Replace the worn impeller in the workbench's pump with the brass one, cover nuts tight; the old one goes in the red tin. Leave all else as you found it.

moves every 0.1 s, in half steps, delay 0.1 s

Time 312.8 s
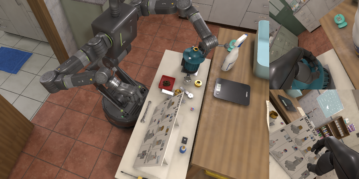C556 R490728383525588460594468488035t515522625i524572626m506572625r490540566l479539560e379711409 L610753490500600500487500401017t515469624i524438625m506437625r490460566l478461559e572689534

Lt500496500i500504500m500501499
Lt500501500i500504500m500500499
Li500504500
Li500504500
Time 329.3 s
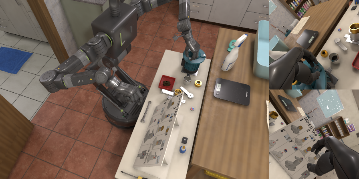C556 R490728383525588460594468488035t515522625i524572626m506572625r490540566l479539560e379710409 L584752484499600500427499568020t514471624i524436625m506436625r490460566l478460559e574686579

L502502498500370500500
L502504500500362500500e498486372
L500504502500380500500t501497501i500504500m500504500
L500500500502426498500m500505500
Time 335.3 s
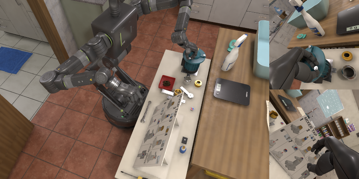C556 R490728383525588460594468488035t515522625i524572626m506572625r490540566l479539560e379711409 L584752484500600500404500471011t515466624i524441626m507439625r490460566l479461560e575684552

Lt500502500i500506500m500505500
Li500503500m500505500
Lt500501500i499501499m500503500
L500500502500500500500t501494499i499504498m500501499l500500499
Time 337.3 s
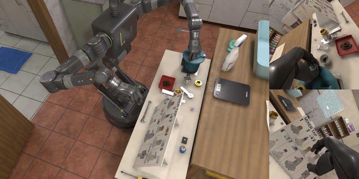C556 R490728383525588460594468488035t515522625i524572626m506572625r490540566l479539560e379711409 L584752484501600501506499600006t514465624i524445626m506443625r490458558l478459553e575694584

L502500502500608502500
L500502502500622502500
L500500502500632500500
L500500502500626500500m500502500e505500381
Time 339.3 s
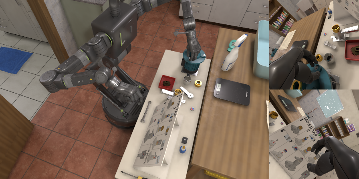C556 R490728383525588460594468488035t515522625i524572626m506572625r490540566l479539560e379711409 L584752484500600501459499591021t515471625i523435625m506436625r490460566l479460559e574688584

L502498500498404500500l500501500e506482448
L502498498498392500500t500499500
L502500498500378500500e505474391
L500502498500366500500
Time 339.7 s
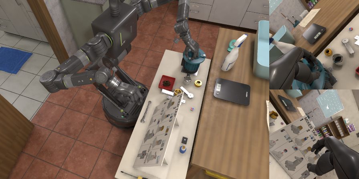C556 R490728383525588460594468488035t515522625i524572626m506572625r490540566l479539560e379711409 L584752484500600500413500549020t515471625i523436626m506436625r490460566l479461560e575684575

L502502500502362500500t500499500i500502500e495488368
L500502500502392500500t500494500i500506500m500505501
L500500502502440500500i500506500
Lt500494500i500507500m500505500
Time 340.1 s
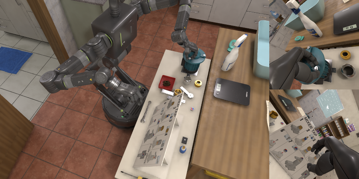C556 R490728383525588460594468488035t515522625i524572626m506572625r490540566l479539560e379711409 L584752484500600500403500474013t515467625i523440626m507438626r490460566l479461560e575681553

Li500507499m500507499
Lt500499499i500504499
Li500501499m500506500
Lt500493498i499504499m500500499
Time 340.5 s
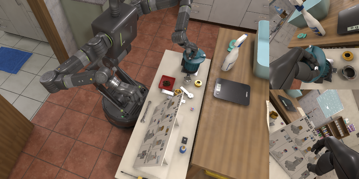C556 R490728383525588460594468488035t515522625i524572626m506572625r490540566l479539560e379711409 L584752484500600500404500471007t516467625i524444626m507444626r490460566l479461560e574682551

Lt500489497i499506498m500501498r500500497l501499498
L500500502500530500500t500492498i499505499m500500499
L502500502500578500500r500500497l501500497e505496568
L502500502500618502500m499502499r500500497l500500498
L501500504498636502500m499503499r500499498l500500498e502512630
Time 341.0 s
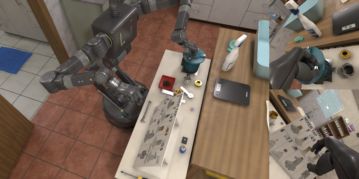C556 R490728383525588460594468488035t515522625i524572626m506572625r490540566l479539560e379711409 L584753484500600501401500490006t516465624i524445626m507443625r490460563l479461557e575682556

L501500504498630500500t500493498r500499498l500499498
L500498502498616500500t500492498i499505498e491512596
L500500502500602500500r499499498l500499498e490506565
L502500502500594500500i498507497
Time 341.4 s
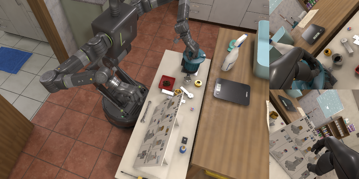C556 R490728383525588460594468488035t515522625i524572626m506572625r490540566l479539560e379711409 L584753484500600501425499566005t516464624i524444626m506444625r491459560l479460555e574684577

L502498502498586500500i498506498m500503498
L502498500498580502500r500500499
L502498500498576502500e507540507
Re500502502 L502500500498580502500t500496499i499506498m501502499e514570500
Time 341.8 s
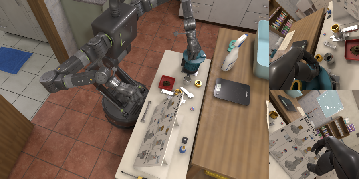C556 R490728383525588460594468488035t515522625i524572626m506572625r490540566l479539560e379711409 L584752484500600501473499596005t515463624i524444626m506444625r490458559l478459553e573686583

L502500500498584500500t500495499r500500501e516586488
L502500502500588500500l500500501e517594468
L500500502500604500500t500493498m500503499
L500500502500618500500t500495498i498505498m500503499
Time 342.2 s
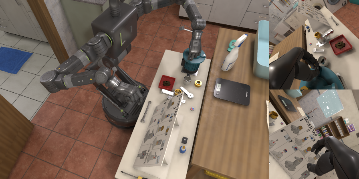C556 R490728383525588460594468488035t515522625i524572626m506572625r490540566l479539560e379711409 L584752484500600500525500597005t515464625i524445626m507443625r490459559l478459554e576700581

L500500502500632500500m500503499
L500500502500632500500t501495499
L500500502500600500500t501494499e499498405
L500500502500558500500
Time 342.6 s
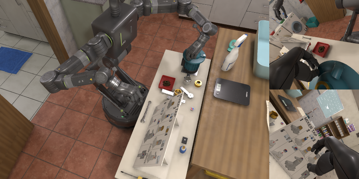C556 R490728383525588460594468488035t515522625i524572626m506572625r490540566l479539560e379711409 L584752484500600500586500550005t515465624i524445626m506443625r490458559l478459554e579707563

L499500504500522500500t500492498
Lr500500499l501500499
hold
hold
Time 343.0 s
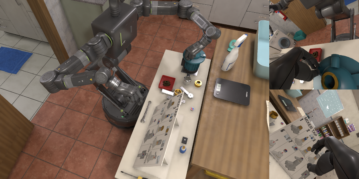C556 R490728383525588460594468488035t515522625i524572626m506572625r490540566l479539560e379711409 L584752484499600500597501526005t516465625i524446626m507444625r490458559l478459554e578707556

L501500504500494498500t500493498i499504499
L501498504500480498500t500497500i500501500m500501500
L501496504500440498500t500501500i500499500m500499500e502492561
L501496504500398500500m500499500
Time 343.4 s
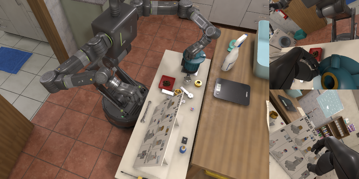C556 R490728383525588460594468488035t515522625i524572626m506572625r490540566l479539560e379711409 L584752484500600500595500530006t516465625i524445626m507444625r490459559l479459553e578707557

L501496504498374500500t501502500i500498500m500498500e493484618
L500496502498370500500t500503500i500498500m500498500e486470611
L500496500498382500500t500505499i500494499m500496499r500500501l500500501e482438588
L500496500498396500500i500492499m500494499r500501504l500500503e482422560
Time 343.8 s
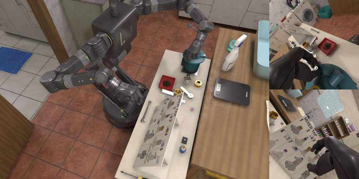C556 R490728383525588460594468488035t515522625i524572626m506572625r490540566l479539560e379711409 L584752484501600501553499585011t516468625i524442626m507440626r490459559l479459553e577703576

L500496500498408500500i500494500r500501504e482422538
L500498500498416500500t499501500m500498500r500501504l500500503
L500498500498420500500t499500500
L500500500498420500500i500501500r500500502
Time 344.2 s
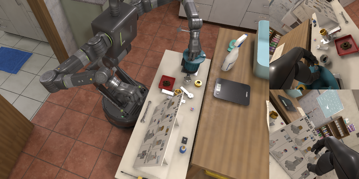C556 R490728383525588460594468488035t515522625i524572626m506572625r490540566l479539560e379710409 L584752484500600501493499600021t515471624i524435626m507435625r490460563l478459556e574690584

L500500500498418500500t500499500r500500502l500501501
L502498500500412500500
L502498500500406500500
L502498500500394500500l501500501e508480426
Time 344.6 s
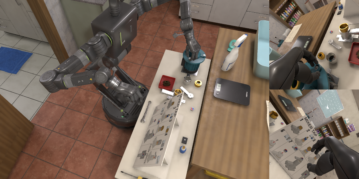C556 R490728383525588460594468488035t515522625i524572626m506572625r490540566l479539560e379710409 L584752484500600501444500583020t515471624i524436626m507435625r490460565l478460558e574686581

L502502500498380500500
L502502498500368500500e503480379
L500502498500364500500l500501501
L500500500502384500500t500495500i500506500m500504501
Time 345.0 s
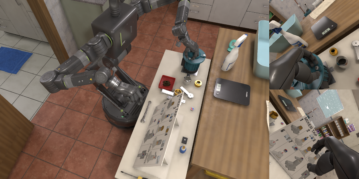C556 R490728383525588460594468488035t515522625i524572626m506572625r490540566l479539560e379711409 L584752484500600500403500523020t515471624i524436626m507435625r490460566l479460559e575683565

L500502502502430500500
L499500504502472500500t500495500i500506500m500505500
Lt500496500i500506500m500506500
Lt500501500i500506500m500506500
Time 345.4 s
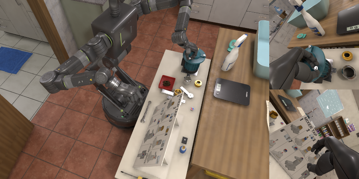C556 R490728383525588460594468488035t515522625i524572626m506572625r490540566l479539560e379711409 L584752484500600500404500471011t515466625i524442626m507439626r490460566l479461560e575683551

Lt500501500m500506500
Lt500497499m500501499
Lt500492498i498504498m499501499r500500499l500500499
Lt500490498i498505498m499502499r500500497l501500497
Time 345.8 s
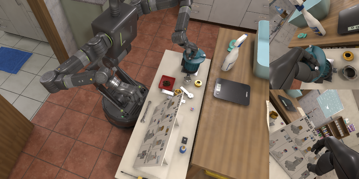C556 R490728383525588460594468488035t515522625i524572626m506572625r490540566l479539560e379711409 L584752484500600500405500470007t516467625i525445627m507444626r490460566l479461560e575683551

Lt500493498m500502499
L502500502500522500500r500500497l501500497e501494518
L502500502500568502500r500500497
L502500502500612502500t500495499l500499498e506498604
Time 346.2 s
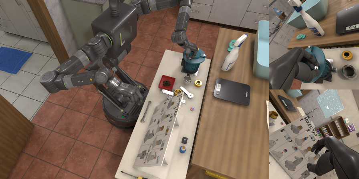C556 R490728383525588460594468488035t515522625i524572626m506572625r490540566l479539560e379711409 L584753484500600501402500478006t515465624i524445626m506444625r490460562l479461556e575683552

L500500502498634502500i499505498r500499498
L499498504498632500500e497518623
L500498502498620500500t501493498r499499499l500499499e491510598
L500500502498606500500i498506498m500503499r499499499
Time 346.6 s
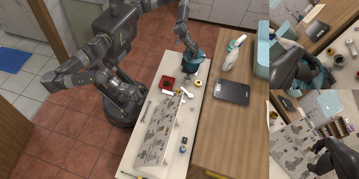C556 R490728383525588460594468488035t515522625i524572626m506572625r490540566l479539560e380711409 L584753484500600501417499556005t515464624i525444626m506444625r490459560l479460555e575684572

L500500502498594500500e490504551
L500500502498586500500r500499499l500500499
L500498502498580500500r500499499
L500500500500580502500e507542509
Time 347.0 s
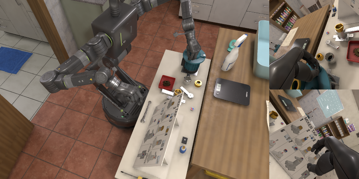C556 R490728383525588460594468488035t515522625i524572626m506572625r490540566l479539560e379711409 L584753484501600500464500593005t515464624i524444626m507444625r490458559l478459553e573685583

Re500494500 L500500500500584502500e512570500
L500500502500588500500t501495499e516590488
L500498502500592500500t501493498e517596468
L502502502500604500500
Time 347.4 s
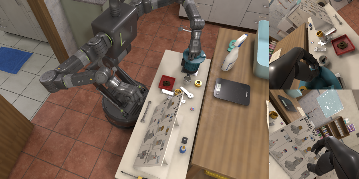C556 R490728383525588460594468488035t515522625i524572626m506572625r490540566l479539560e379710409 L584752484500600500518500598005t515465624i524445626m507444626r490458559l478459553e575696583

L500502502500618500500t501496499i499504499
L500500502500632500500t501495499
L500500502500632500500t501496499i499505498m500502499r500500501l501500501e505506377
L499500504500600500500t501495499m500503499
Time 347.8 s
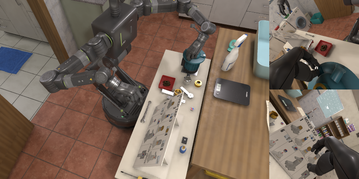C556 R490728383525588460594468488035t515522625i524572626m506572625r490540566l479539560e379711409 L584752484500600500581500559005t515465625i524445626m506444625r490458559l478459553e578707569

L499500504502556500500t500495499i499504499m500502499
L501500504502516500500t500498500i500501500m500501500r500500499l500500499
L501498504502490500500t500500499i500499500m500499500
L501498504500446498500t500501499i500498500m500498500e504492553
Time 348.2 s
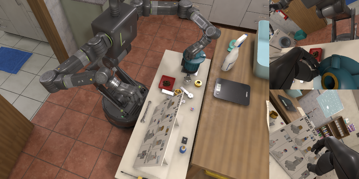C556 R490728383525588460594468488035t515522625i524572626m506572625r490540566l479539560e379710409 L584752484499600500596501528006t515466625i524445626m506444625r490458559l479459553e578707556

L501496504500402498500t500501500i500497500m500497500
L501496504500372498500t500502500i500497500m500497500
L501494504500366498500t500505500i500494500m500495500r500500501l500500501e485468617
L500494500498378500500i500490499m500493500r500501504e484442589
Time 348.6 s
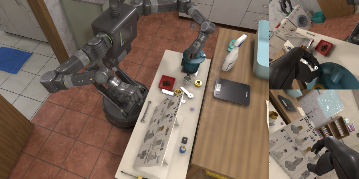C556 R490728383525588460594468488035t515522625i524572626m506572625r490540566l479539560e379711409 L584752484500600501563499577012t515468625i524442626m507440625r490458558l478459553e578706570

L500494500496394499500t500502500i499494500m500495500r500501505l500500502e482418564
L500498500496406499500i499498500m500498500r500501505
L500494500498414500500r500501503l501502503e484434524
L498500500498418500500m500501500r500500502l501502503
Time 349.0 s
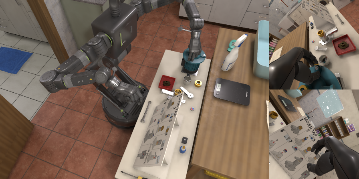C556 R490728383525588460594468488035t515522625i524572626m506572625r490540566l479539560e379711409 L584752484500600501500499600021t515471625i523435626m507435625r490460564l478460555e575694583

L500498500498418500500l501501503e495468495
L500500500500416500500r500500501
L502498500500410500500
L502496500500402500500l500500501
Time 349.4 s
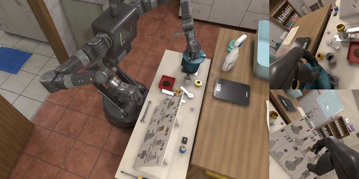C556 R490728383525588460594468488035t515522625i524572626m506572625r490540566l479539560e379711409 L584752484500600501450499586020t515471625i523436626m507436625r490460566l479461558e574687583

L502498498498390500500
L502502498500376500500e508478396
L500504500500366500500
L502502500500362500500e497490368
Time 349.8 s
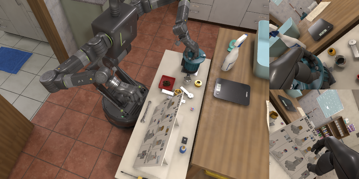C556 R490728383525588460594468488035t515522625i524572626m506572625r490540566l479539560e379711409 L584752484499600500405500531020t515471625i523436626m507436625r490460566l479461559e575685571

L500502500502388500500t500494500i500506500m500505500
L500500502502434500500
Lt500495500i500507500m500506500
Lt500495500i500507500m500506500
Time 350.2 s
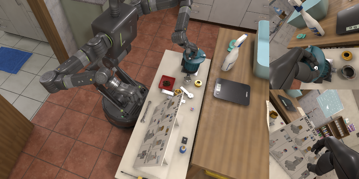C556 R490728383525588460594468488035t515522625i524572626m506572625r490540566l479539560e379711409 L584752484500600500404500471011t515466625i523441626m507440626r490460566l479461559e575684552

Lt500500499i500507500m500506500
Li500502499m500506499
Lt500494498i499504498m500501499
Lt500489498i499505498m499501499r500500497l500499498
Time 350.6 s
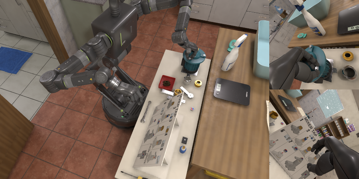C556 R490728383525588460594468488035t515522625i524572626m506572625r490540566l479539560e379711409 L585752484500600500405500470007t516467624i524444626m507446626r490460566l479461559e575684551

L498500500500526500500t500491499l501500497
L500500502500574500500t500494499m500502499r500500497l501500497e504494563
L502502502500616500500m500503498r500500497l500500498
L501502504500636502500t501494498l500499498e502512628
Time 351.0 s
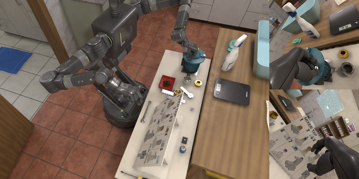C556 R490728383525588460594468488035t515522625i524572626m506572625r490540566l479539560e379711409 L584752484500600500400500498004t515464625i524445626m506444626r490460563l479461556e575683555

L501502504500630500500t501493498r500499498
L502502502498618500500r500499498l500499498e490512600
L500502502498604500500i498506498
L500502502498596502500r500499498e490504553
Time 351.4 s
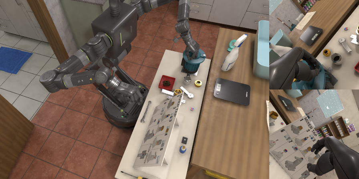C556 R490728383525588460594468488035t515522625i524572626m506572625r490540566l479539560e379710409 L584752484500600501429500571004t515464624i524445626m506445625r490459560l479460554e575686576

L502502502500586500500
L502502502500580500500
L500502500500580500500e507542507
L500502500500584502500e512574500
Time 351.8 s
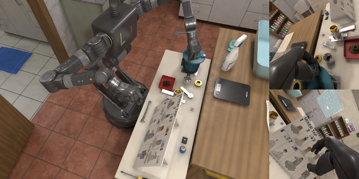C556 R490728383525588460594468488035t515522625i524572626m506572625r490540566l479539560e379710409 L584752484501600501478499597004t515463624i524445626m506445625r490458559l479459553e574687583

L500502502500586502500e517594484
L502502502500592502500e515596470
L502502502500606502500
L500502502500622502500
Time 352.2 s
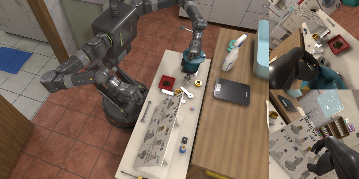C556 R490728383525588460594468488035t515522625i524572626m506572625r490540566l479539560e379711409 L584752484501600500534499594003t515464624i524445626m506445625r490458559l479460553e576702581

L500502502502634502500
L500502502502630502500e505506377
L500502502502596502500
L499502504500552500500
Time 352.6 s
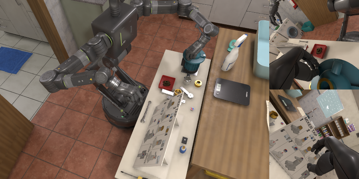C556 R490728383525588460594468488035t515522625i524572626m506572625r490540566l479539560e379710409 L584752484500600500592500540003t515464624i524445626m506445625r490458559l479460553e579708563

L499500504500520500500
Lm501501500
hold
hold
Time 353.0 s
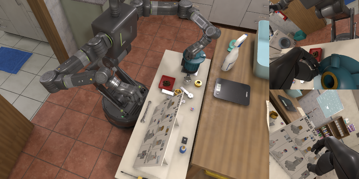C556 R490728383525588460594468488035t515522625i524572626m506572625r490540566l479539560e379711409 L584752484500600499597501526003t515464625i524446626m506445625r490458559l479460553e578707556

L499500504502494500500t500497499i499503499m500501500
L499500504502480500500t499500500i499500500m499500500
L499498504502440498500t500501500i500499500m500499500e500494561
L501498504502398498500t501501500i500498500m500498500
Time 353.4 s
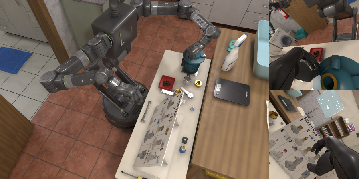C556 R490728383525588460594468488035t515522625i524572626m506572625r490540566l479539560e379711409 L584752484500600500594500533005t514465625i524445626m506445625r490458559l479460553e579707557

L501496504500374500500t501502500i500497500m500497500e493484618
L502498502498370500500t501503500i500497500m500497500e486472613
L500496500498384500500t500506500i500490499m500492500r500500502l500500502e485444585
L500496500498400500500t500504500i500491499m500492500r500502503l501502503e482422560
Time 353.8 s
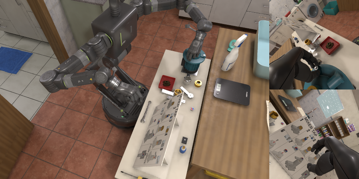C556 R490728383525588460594468488035t515522625i524572626m506572625r490540566l479539560e379710409 L584752484500600501543499590012t515468625i524441626m506441625r490458559l479460553e577704576

L500498500498412500500i500495500m500496500r500503504l501502503
L500496500498416500500i499500500r500502503l500501503e486442524
L500500502498418502500i500502500m500501500l500500502
L500498502498418500500r500500502l500500502
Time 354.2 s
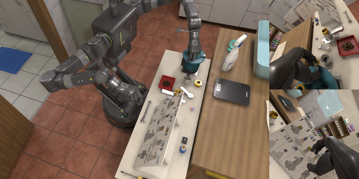C556 R490728383525588460594468488035t515522625i524572626m506572625r490540566l479539560e379710409 L584752484500600501487499599021t515471625i523435626m506435625r491461563l479461557e574692584

L502498500500414500500
L500498498500408500500r500499501l500500501
L502500498500402500500r500499501
L502500500500390500500
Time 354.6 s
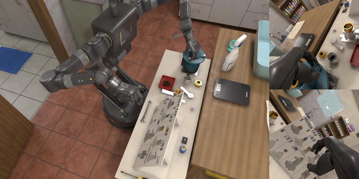C556 R490728383525588460594468488035t515522625i524572626m506572625r490540566l479539560e379710409 L584752484500600501436499577021t515471625i524436625m506435625r491461565l479461559e574687582

L502500500500378500500r499499501l500500501e508484396
L502502500500368500500
L502502498500362498500t500498500i500501500e497490366
L500502500500392498500t500494500i500505500m500505500
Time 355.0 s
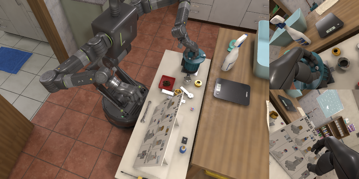C556 R490728383525588460594468488035t515522625i524572626m506572625r490540566l479539560e379710409 L584752484500600500400500509020t515471625i524436625m506435625r490460566l478461560e576685565

L498500500502440500500i500505500
Lt500494500i500506500m500505500
Lt500494500i500506500m500505500
L501500504500500500500t500496500i500506500m500505500
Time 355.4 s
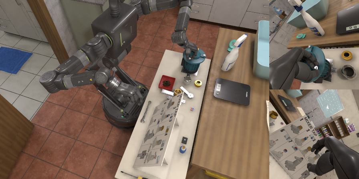C556 R490728383525588460594468488035t515522625i524572626m506572625r490540566l479539560e379710409 L584753484500600500404500472009t515465625i524442626m506441625r490460566l478461560e576685552

Lt500499499i500507499m500505500
Lt500494498i499503499m500501499
Lt500489496i498503498m500502498r500500498l501499498
L502500502500530500500t500489497r500500497
L502500502500578500500t500491498l501500497e505494572
